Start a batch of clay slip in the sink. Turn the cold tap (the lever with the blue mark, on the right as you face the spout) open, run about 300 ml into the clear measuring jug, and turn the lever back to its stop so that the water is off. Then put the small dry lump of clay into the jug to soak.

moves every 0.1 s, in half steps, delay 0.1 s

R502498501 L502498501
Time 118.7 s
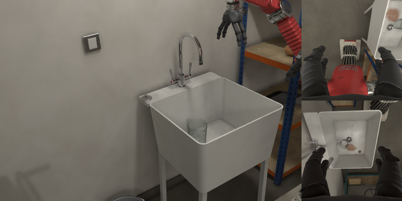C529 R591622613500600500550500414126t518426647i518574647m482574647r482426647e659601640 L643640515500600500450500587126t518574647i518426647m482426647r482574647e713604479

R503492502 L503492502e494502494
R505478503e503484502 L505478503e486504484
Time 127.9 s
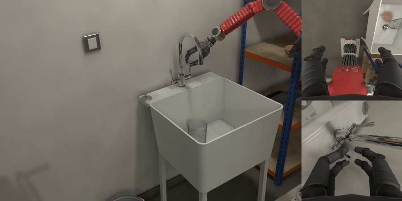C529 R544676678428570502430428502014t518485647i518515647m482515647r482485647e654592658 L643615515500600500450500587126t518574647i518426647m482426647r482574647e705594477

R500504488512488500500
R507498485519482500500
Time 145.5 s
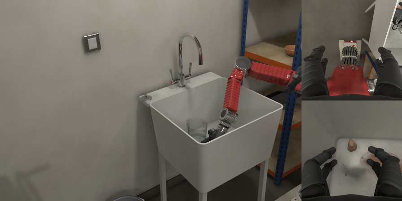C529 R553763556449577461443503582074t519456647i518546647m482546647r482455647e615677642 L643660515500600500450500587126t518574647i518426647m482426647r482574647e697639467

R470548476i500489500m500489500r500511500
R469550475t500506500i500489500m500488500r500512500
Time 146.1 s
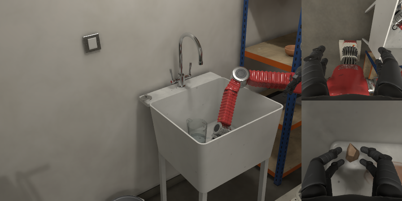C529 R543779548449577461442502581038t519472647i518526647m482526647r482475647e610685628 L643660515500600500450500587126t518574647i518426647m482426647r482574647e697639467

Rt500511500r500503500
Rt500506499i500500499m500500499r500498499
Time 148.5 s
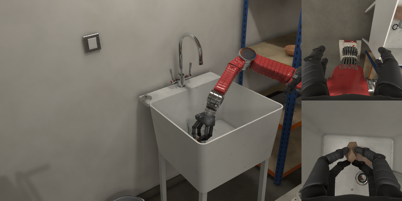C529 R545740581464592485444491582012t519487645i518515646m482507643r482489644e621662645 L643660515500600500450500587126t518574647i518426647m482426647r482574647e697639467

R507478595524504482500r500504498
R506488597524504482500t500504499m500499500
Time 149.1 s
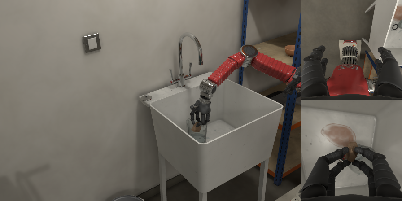C529 R548738608480598507444482581012t519486645i518515646m482507643r482489644e625661650 L643660515500600500450500587126t518574647i518426647m482426647r482574647e697639467

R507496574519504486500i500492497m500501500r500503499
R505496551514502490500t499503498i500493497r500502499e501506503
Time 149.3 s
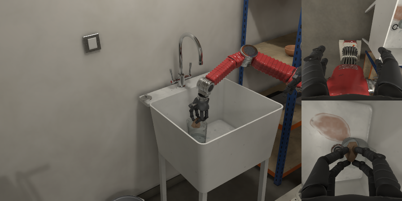C529 R548738616485598514444480581012t519486645i518515646m482507643r482489644e625662651 L643660515500600500450500587126t518574647i518426647m482426647r482574647e697639467

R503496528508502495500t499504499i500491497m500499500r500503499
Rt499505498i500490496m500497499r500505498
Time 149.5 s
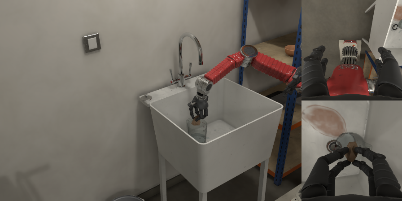C529 R549739620487598517444479580012t519486645i518515646m482508643r482489644e625663651 L643660515500600500450500587126t518574647i518426647m482426647r482574647e696639467

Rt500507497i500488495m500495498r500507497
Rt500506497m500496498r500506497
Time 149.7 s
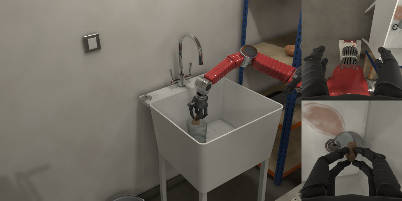C529 R549738620487598517444478580012t519487645i518515646m482507643r482489644e625662651 L643660515500600500450500587126t518574647i518426647m482426647r482574647e697639467

R502500501t500505498i500489496m500498499r500505498
R501514503497500498500
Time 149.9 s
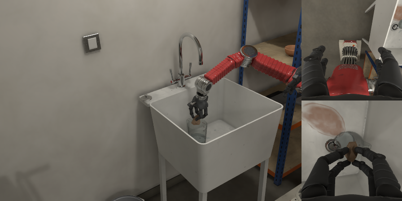C529 R549738620487598518444478580012t519487645i518515646m482507643r482489644e625662651 L643660515500600500450500587126t518574647i518426647m482426647r482574647e697639467

R501530503493500496500t500506498i500488495m500497499r500506498
R499542502490500493500
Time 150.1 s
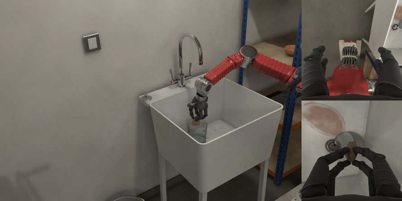C529 R549742620489598515444481581012t519487645i518515646m482507643r482489644e624664651 L643660515500600500450500587126t518574647i518426647m482426647r482574647e697639467

R499546502490500493500
R499546504490500493500
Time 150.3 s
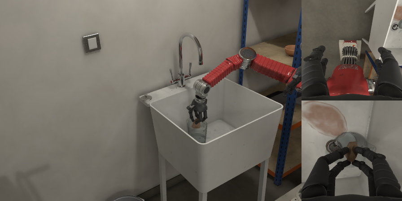C529 R548747620492599512444485581012t519487645i518515646m482507643r482489644e623667651 L643660515500600500450500587126t518574647i518426647m482426647r482574647e697639467

R501544503490500493500t500505498i500490496m500499499r500504498
R501542503490500493500t499504498
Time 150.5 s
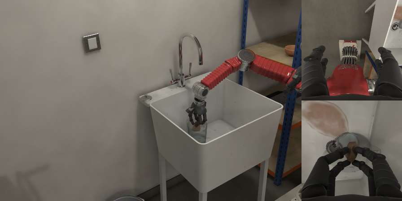C529 R548752620494599508443490582012t519487645i518515646m482507643r482489644e622669651 L643660515500600500450500587126t518574647i518426647m482426647r482574647e697639467

R501536503492500495500i500491497r500503499
R501520503m500499500
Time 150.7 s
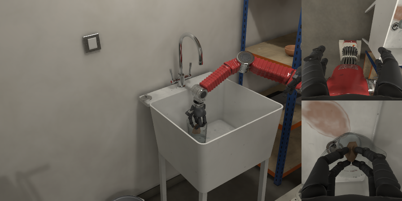C529 R548757621497600505443494582012t518486645i518515646m482507643r482489644e621672651 L643660515500600500450500587126t518574647i518426647m482426647r482574647e697639467

R502504501497500501500t500505498i500489496m500498499r500505498
Rt500506498i500488495m500496498r500506497
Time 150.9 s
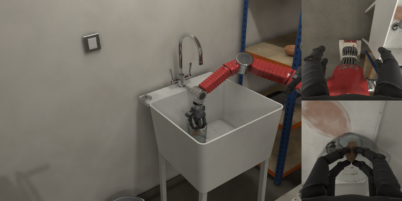C529 R548758621497600505443494582012t518486645i518515646m482507643r482489644e621672651 L643660515500600500450500587126t518574647i518426647m482426647r482574647e697639467

hold
Rt500504498i500491496m500498499r500504498
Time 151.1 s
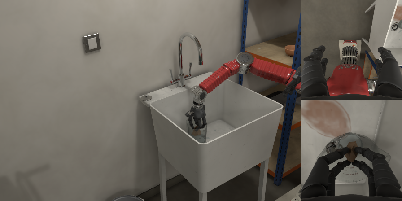C529 R548758621497600504443494582012t519487645i518515646m482507643r482489644e621672651 L643660515500600500450500587126t518574647i518426647m482426647r482574647e697639467

Rt500501500i500497499m500499500r500501500
Rt500499500i500501500m500501500r500499500
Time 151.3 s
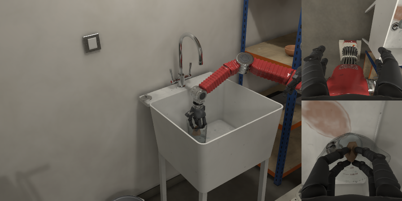C529 R548758621496600504443494582013t519486645i518515646m482507643r482489644e621672651 L643660515500600500450500587126t518574647i518426647m482426647r482574647e697639467

hold
Rt500499499i500501500m500502500r500499500
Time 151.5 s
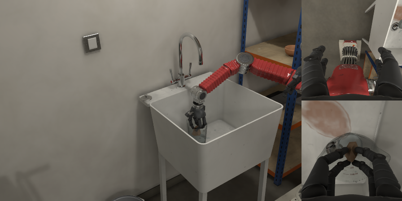C529 R548757621496600504443494582014t519485645i518515646m482507643r482489644e621672651 L643660515500600500450500587126t518574647i518426647m482426647r482574647e697639467

Rt500497500i500503500m500506501r500495501
Rt500495501i500505501m500510503r500493502
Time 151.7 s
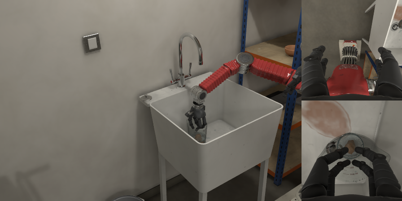C529 R548757621496600504443494582016t519484645i518516646m482509643r482488644e621672651 L643660515500600500450500587126t518574647i518426647m482426647r482574647e697639467

Rm500510503r500493502
Rm500507502r500495501
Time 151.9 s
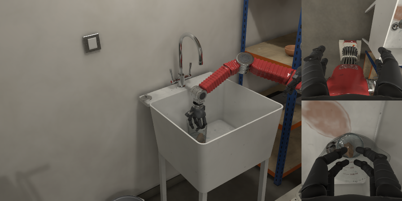C529 R548757621496600504443494582022t519481646i518519647m482516645r482483646e621672651 L643660515500600500450500587126t518574647i518426647m482426647r482574647e696639467

Rt500499501i500501500m500504502
Rt500499501m500503501
